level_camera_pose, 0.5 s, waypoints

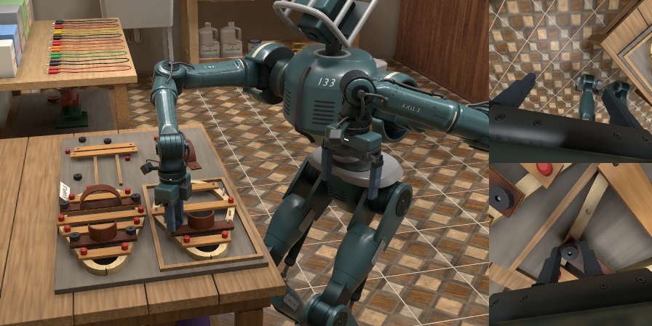R -172 793 1404, 1 100 -1, 36 0 93, 33. L 222 581 1200, 0 100 0, -69 0 72, 110. Base. Camera 855, 0 41 91, 100 0 0
R457698601501600499536500593033 L556645550500600500431500572110 B500500500

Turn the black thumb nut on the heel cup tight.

R457698601501600499427502568033
